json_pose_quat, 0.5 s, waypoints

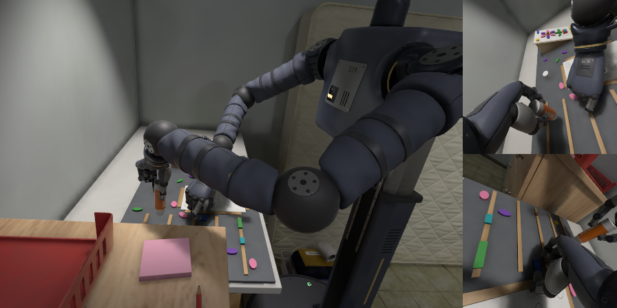R 448 -40 19, 0 1 -100, 61 79 1, 19, tips 17 23 107, 17 71 107, 6 44 74, -10 40 66, -22 39 60. L 571 3 133, 0 0 -100, -29 96 0, 22, tips 16 -30 124, 24 -67 125, 7 -67 124, -10 -43 56, -22 -42 51. Base. Camera 509 637 531, -17 -90 -40, -98 15 9
{"right": {"position": [0.448, -0.040, 0.019], "rotation": [0.001, -0.321, -0.947, -0.005], "gripper": 0.019, "thumb": [0.017, 0.023, 0.107], "index": [0.017, 0.071, 0.107], "middle": [0.006, 0.044, 0.074], "ring": [-0.010, 0.040, 0.066], "little": [-0.022, 0.039, 0.060]}, "left": {"position": [0.571, 0.003, 0.133], "rotation": [0.000, -0.146, 0.989, -0.002], "gripper": 0.022, "thumb": [0.016, -0.030, 0.124], "index": [0.024, -0.067, 0.125], "middle": [0.007, -0.067, 0.124], "ring": [-0.010, -0.043, 0.056], "little": [-0.022, -0.042, 0.051]}, "base": [0.000, 0.000, 0.000]}

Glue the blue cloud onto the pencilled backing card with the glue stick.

{"right": {"position": [0.448, -0.040, 0.007], "gripper": 0.012, "thumb": [0.018, 0.028, 0.106], "index": [0.018, 0.065, 0.108]}, "left": {"gripper": 0.007, "thumb": [0.018, -0.055, 0.115], "index": [0.021, -0.053, 0.121], "middle": [0.006, -0.054, 0.119], "ring": [-0.010, -0.043, 0.055], "little": [-0.021, -0.042, 0.051]}}
